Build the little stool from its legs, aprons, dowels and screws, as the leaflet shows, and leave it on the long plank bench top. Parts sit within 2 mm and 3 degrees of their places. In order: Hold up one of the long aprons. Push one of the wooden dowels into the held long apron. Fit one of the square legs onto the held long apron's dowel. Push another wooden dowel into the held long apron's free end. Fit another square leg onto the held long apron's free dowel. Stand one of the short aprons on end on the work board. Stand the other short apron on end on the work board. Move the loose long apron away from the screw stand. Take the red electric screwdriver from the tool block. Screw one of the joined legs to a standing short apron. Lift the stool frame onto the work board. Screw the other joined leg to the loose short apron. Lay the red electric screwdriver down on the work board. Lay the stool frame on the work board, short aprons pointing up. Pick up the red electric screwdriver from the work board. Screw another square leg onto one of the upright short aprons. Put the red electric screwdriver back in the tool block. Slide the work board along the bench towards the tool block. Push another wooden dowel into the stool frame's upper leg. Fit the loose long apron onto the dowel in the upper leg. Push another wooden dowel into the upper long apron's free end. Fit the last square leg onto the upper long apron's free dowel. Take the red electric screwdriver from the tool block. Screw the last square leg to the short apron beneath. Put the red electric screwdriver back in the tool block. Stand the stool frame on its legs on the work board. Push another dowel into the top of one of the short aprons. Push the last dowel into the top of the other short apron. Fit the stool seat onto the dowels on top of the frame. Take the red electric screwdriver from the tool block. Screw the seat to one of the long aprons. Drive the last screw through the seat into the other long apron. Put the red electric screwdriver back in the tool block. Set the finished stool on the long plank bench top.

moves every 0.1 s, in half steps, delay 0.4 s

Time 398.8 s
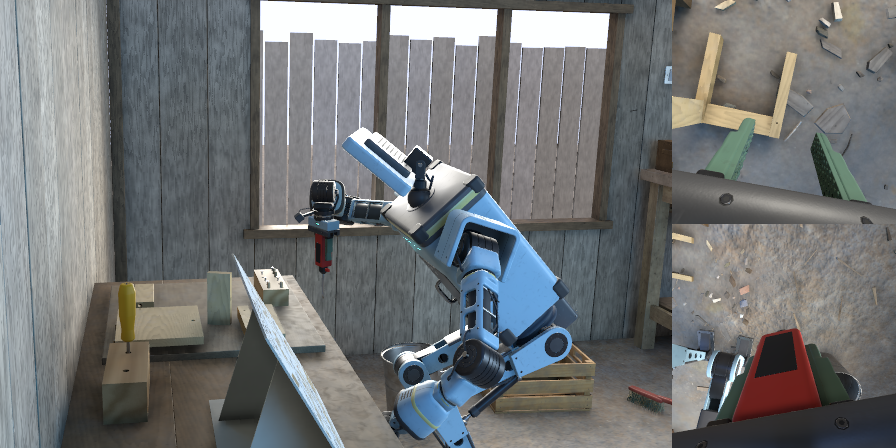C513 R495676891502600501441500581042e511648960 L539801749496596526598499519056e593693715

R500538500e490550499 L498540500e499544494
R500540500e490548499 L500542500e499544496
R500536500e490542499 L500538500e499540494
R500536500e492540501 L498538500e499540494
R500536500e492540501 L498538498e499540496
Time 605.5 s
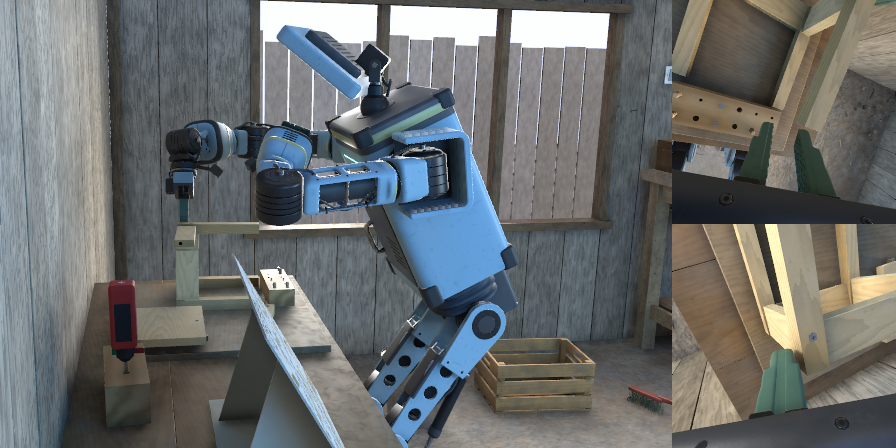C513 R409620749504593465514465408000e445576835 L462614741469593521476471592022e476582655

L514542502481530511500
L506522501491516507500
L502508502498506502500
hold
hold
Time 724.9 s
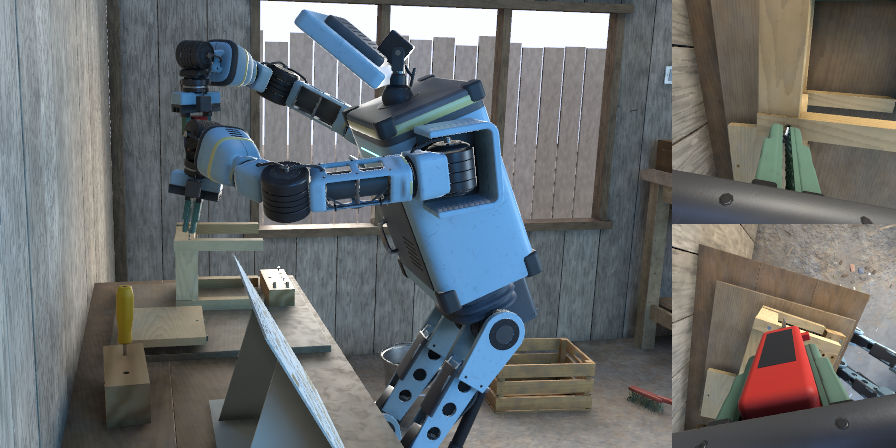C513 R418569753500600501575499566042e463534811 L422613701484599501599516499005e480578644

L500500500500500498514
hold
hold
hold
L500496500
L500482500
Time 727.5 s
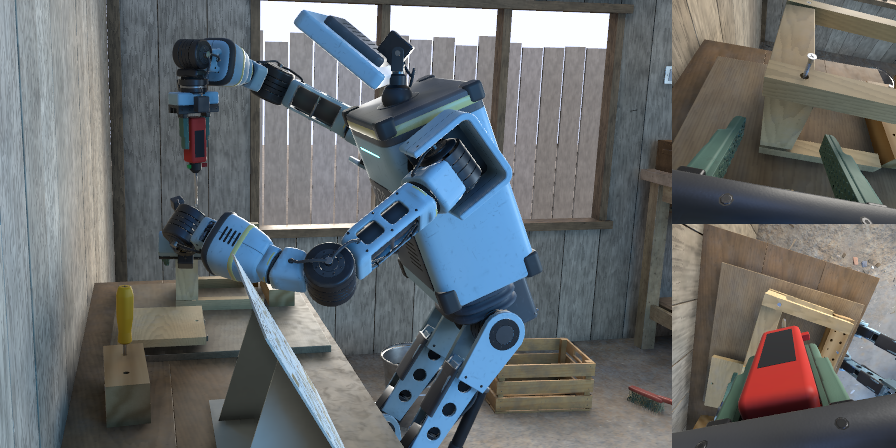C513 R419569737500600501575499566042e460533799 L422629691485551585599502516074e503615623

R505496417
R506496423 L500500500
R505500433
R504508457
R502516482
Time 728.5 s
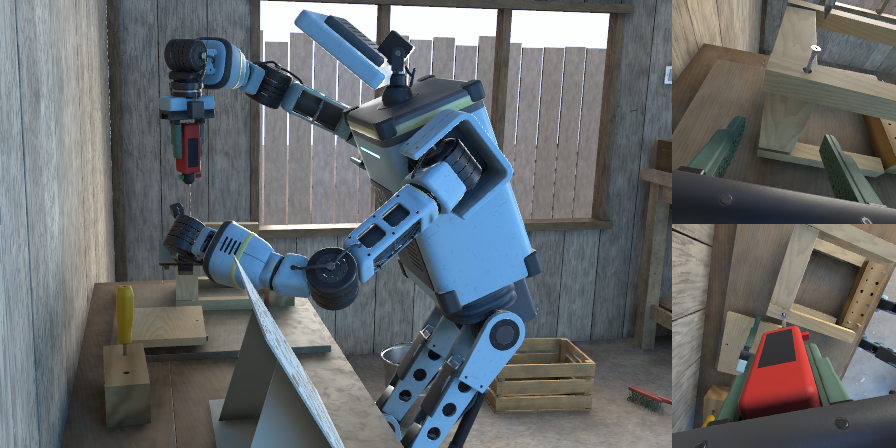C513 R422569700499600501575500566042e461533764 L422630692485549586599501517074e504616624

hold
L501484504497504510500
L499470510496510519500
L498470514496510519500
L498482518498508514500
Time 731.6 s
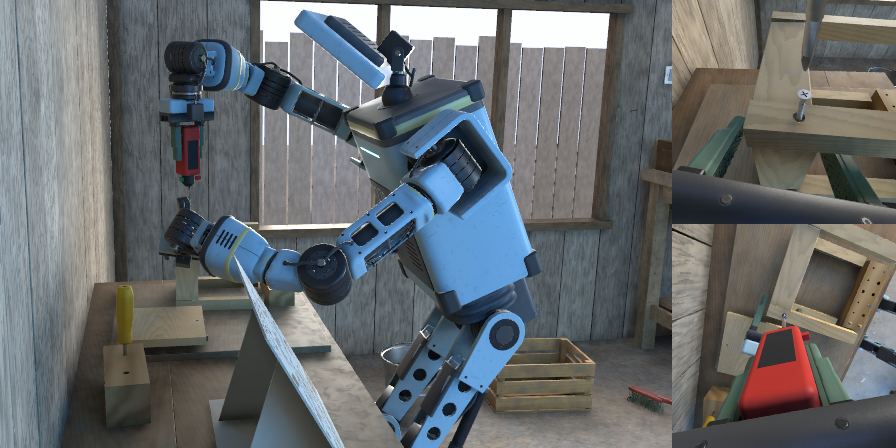C513 R422570700499600500575500566042e461533764 L420630704484549586598514510074e500616631

L500500500500500500484
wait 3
L500500500500500502491
hold
hold
L500500500498500500500
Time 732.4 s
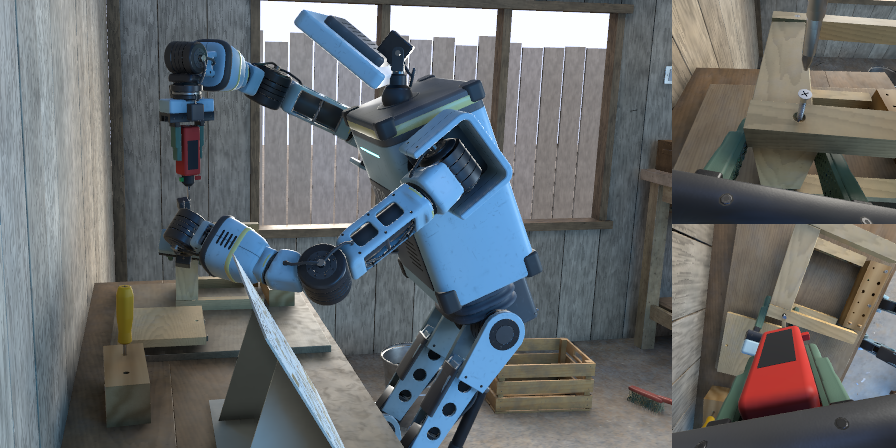C513 R422570700499600500575500566042e461533764 L420630704484549586598514510058e500616631

L500500500498500500494
hold
hold
hold
R502504500
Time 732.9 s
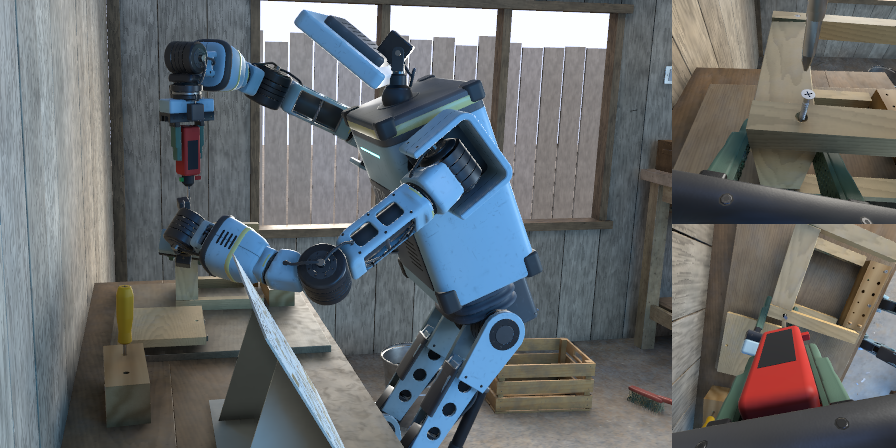C513 R422570700499600500575500566042e461533764 L420630704484549586598514510054e500616631

R504510499
R504514501
R502512502498498498500
hold
R502500500
hold
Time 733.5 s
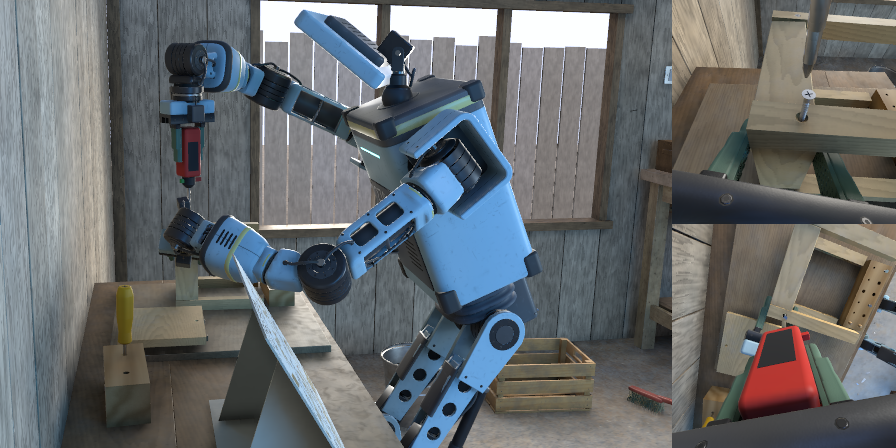C513 R422571700499600500575500566042e461534764 L420630704484549586598514510053e500616631

hold
hold
hold
R498500502
R500504502
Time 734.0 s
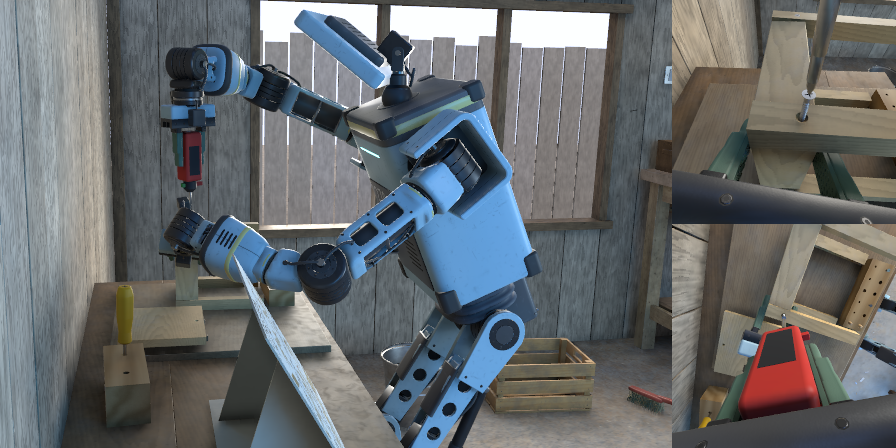C513 R423573700500600500574500567042e460535766 L420630704484549586598514510053e500616631

R500506500
R500504500
R500504500
hold
hold
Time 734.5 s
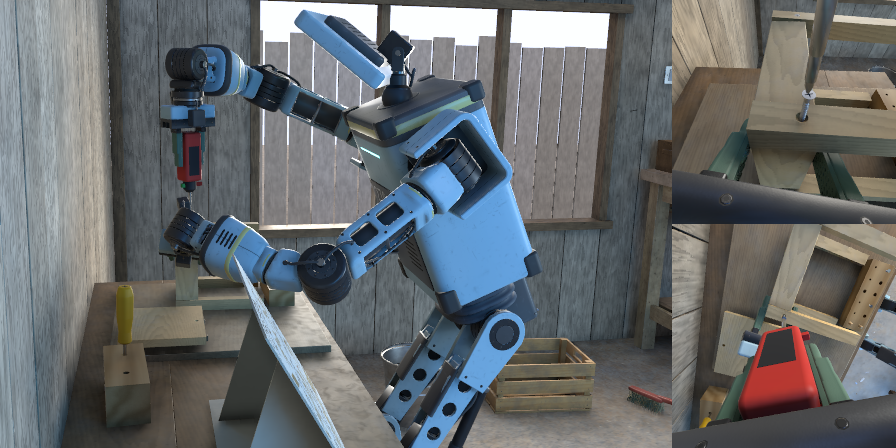C513 R422574700500600499574500567042e460535766 L420630704484549586598514510053e500616631

hold
hold
hold
R500502500
hold
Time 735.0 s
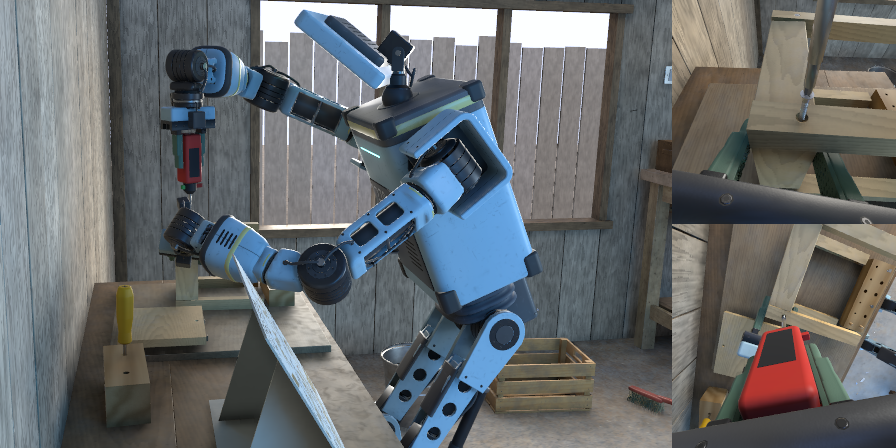C513 R422574700500600499574500567042e459535766 L420630704484549586599514510053e500616631

R498502500
hold
hold
hold
R500502500
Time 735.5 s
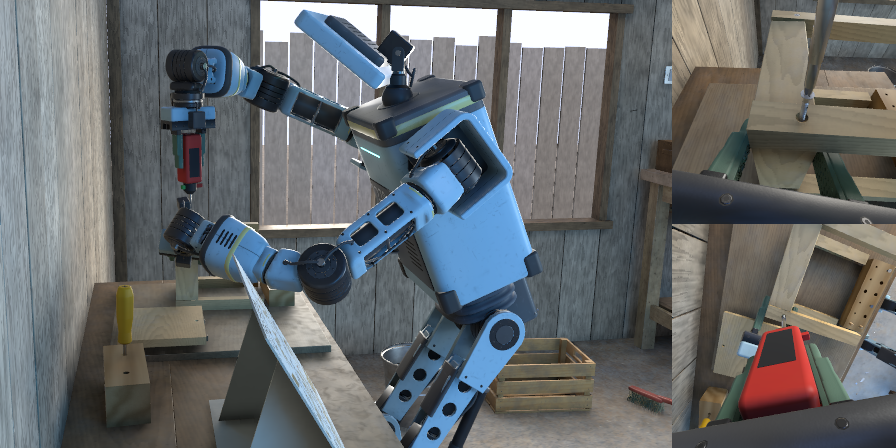C513 R422574700500600499574500567042e459535766 L420630704484549586599514510053e500616631

R500504498
R500510498
R500516500
R500520500
R498526500
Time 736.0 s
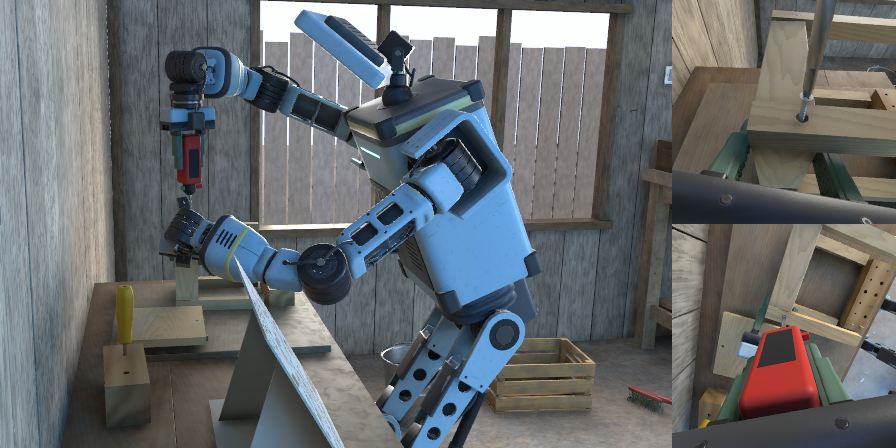C513 R422575700500600500574500567042e459535766 L420630704485549586599514510053e500616631

R498530500
R498532500
hold
R498532500
R498532500
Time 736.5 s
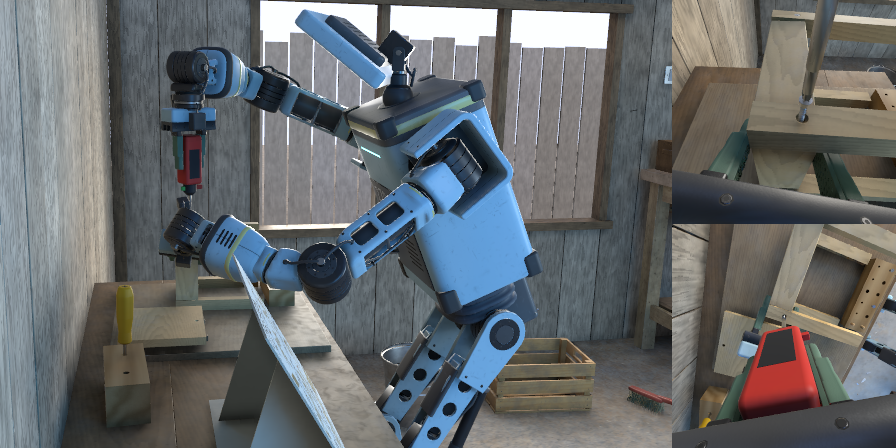C513 R422575700499600499574501567042e459536767 L420630704485549586599514510053e500616632

hold
R498532500
hold
hold
R498532500
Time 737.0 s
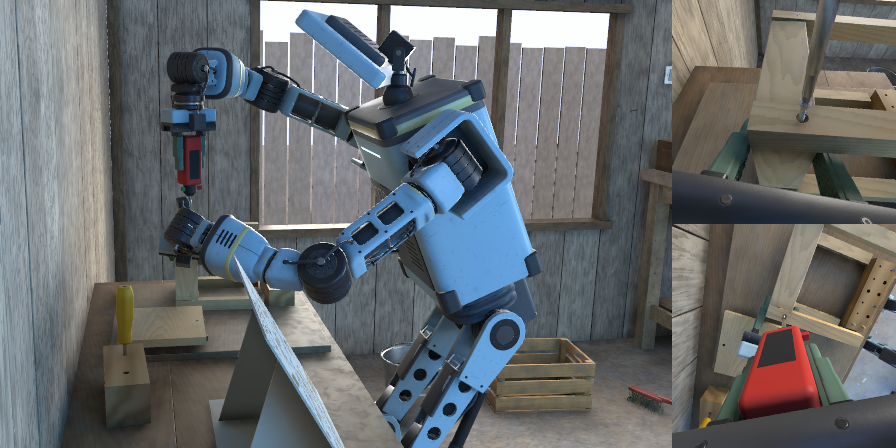C513 R422576700499600498574502567042e459536767 L420630704485549586599513510053e500616632

hold
R498532500
hold
R498532500
R498532500
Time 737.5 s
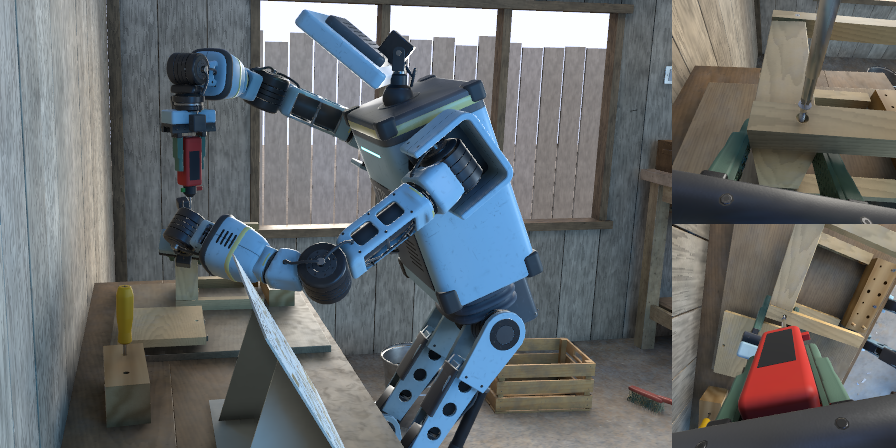C513 R422576700499600499574502567042e459536767 L420630704485549586599513510053e500616632

R498532500
R498534500
hold
hold
hold
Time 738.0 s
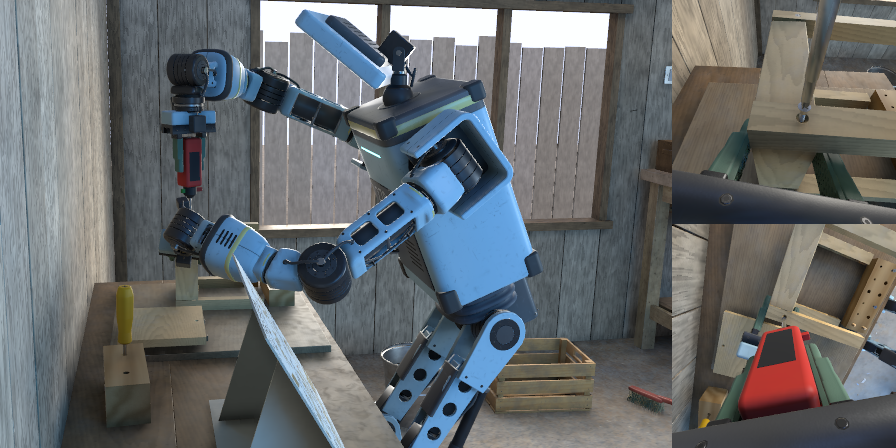C513 R422577700499600499574501567042e459536767 L420630704485549586599513510053e500616632

R498534500
hold
hold
hold
R498534500
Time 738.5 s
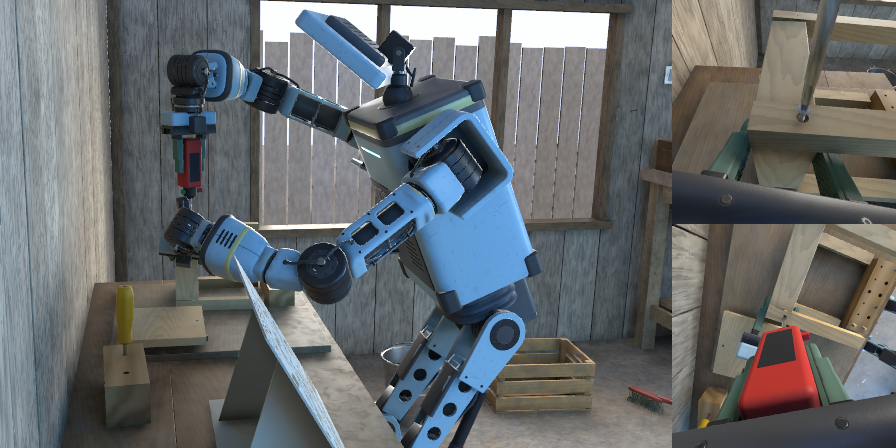C513 R422577700499600499574501568042e459537768 L420630704485549586599513510053e500616632

hold
hold
hold
hold
hold
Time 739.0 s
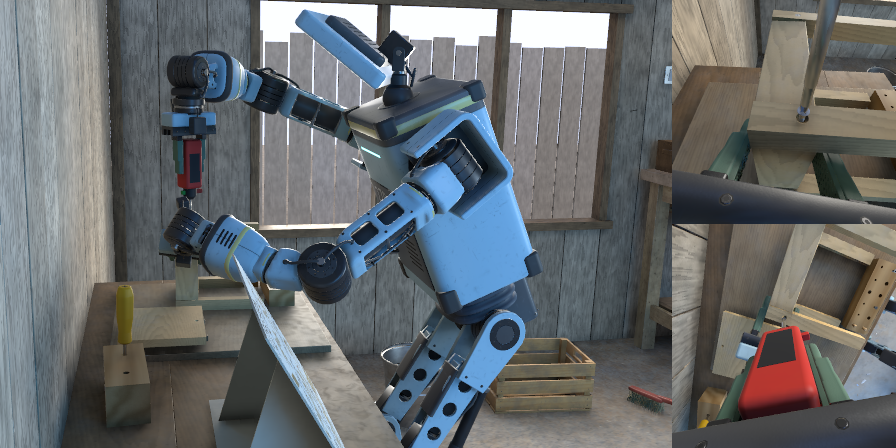C513 R422578700499600499574501568042e459537768 L420630704485549586599513510053e500616632

hold
hold
hold
hold
hold
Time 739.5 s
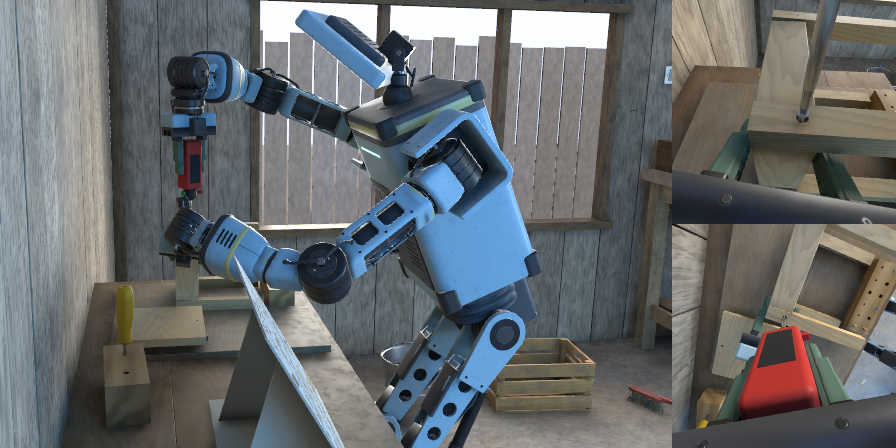C513 R422578700499600499573501568042e458537768 L420630704485549586599513510053e500616632

R498528500
R498530500
R498532500
hold
R498534500
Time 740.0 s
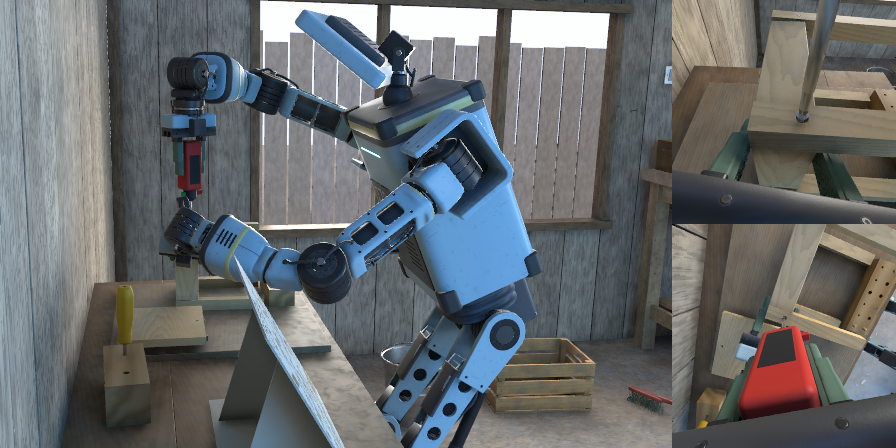C513 R422578700499600499573501568042e458537768 L420630704485549586599513510053e500616632

L498500500
hold
hold
R498534500
hold
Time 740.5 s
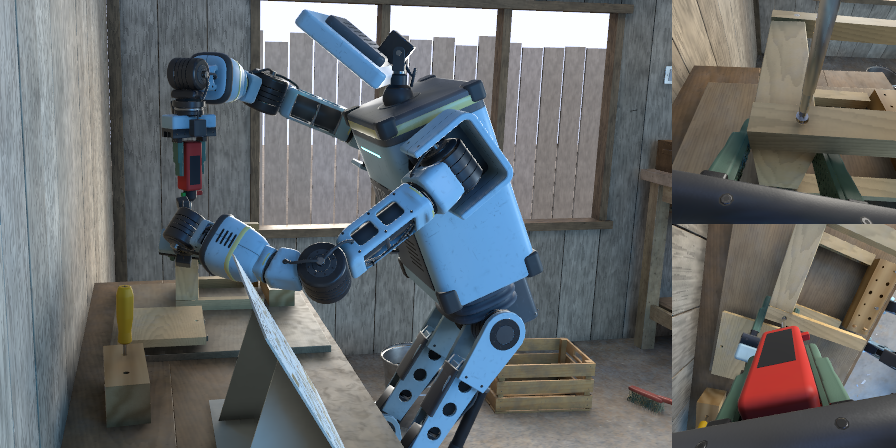C513 R423579700499600499573501568042e458537768 L420630704485550586599513510053e499616632

hold
hold
R498534500
hold
hold
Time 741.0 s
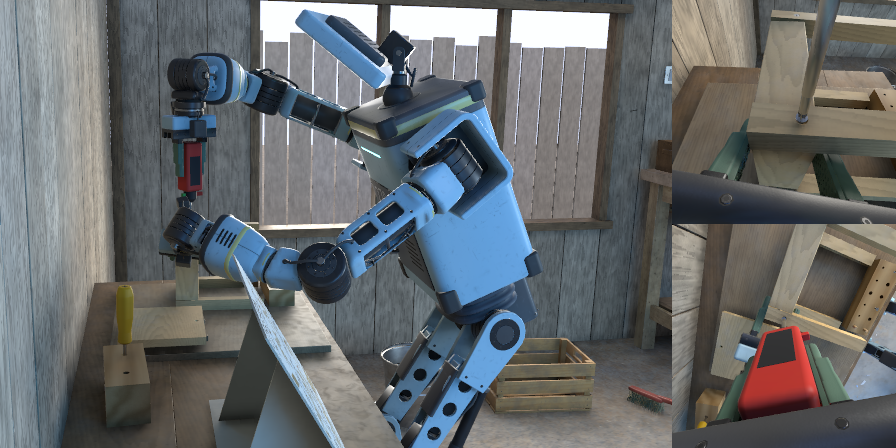C513 R423579700499600499573501568042e458537768 L420630704485550586599513509053e499616632

hold
hold
R498534500
hold
hold
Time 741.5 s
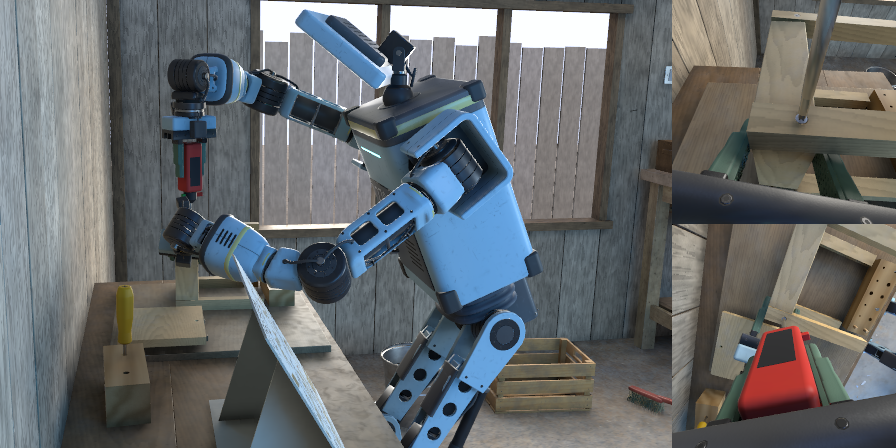C513 R423580700499600499573501568042e458538768 L420630704485550586599513510053e499616632

hold
R496534501
R496534501502506498500
hold
hold
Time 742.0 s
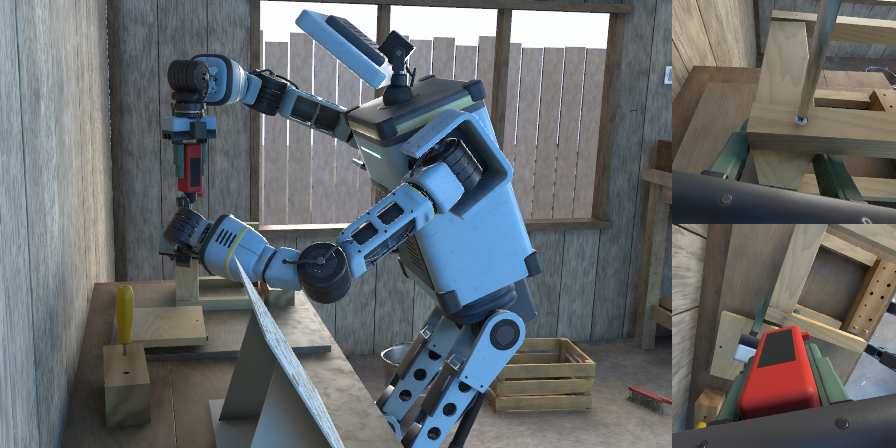C513 R423580700499600499573501569042e458538768 L420630704485550586599513509053e499616632

R498534500
hold
hold
R496514501
R496494501
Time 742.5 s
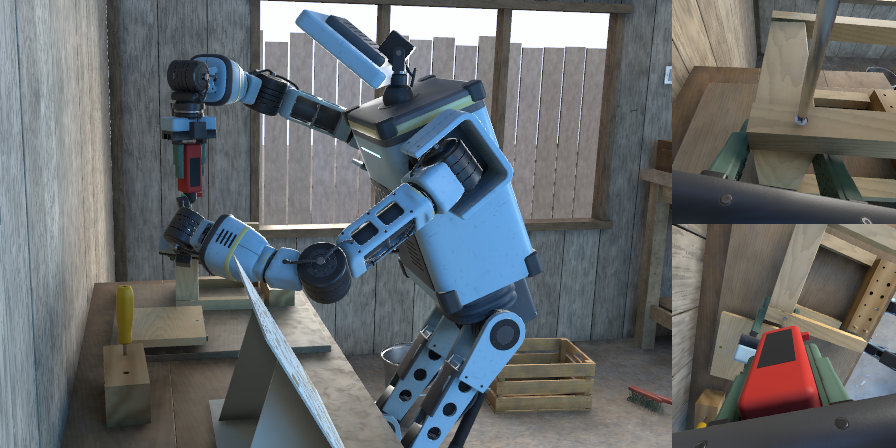C513 R423580700499600499573501568042e458538768 L420630704485549586599513509053e499616632

R498472500
R500452500
R502446500
R500456500 L498502498501498504521
R500474500
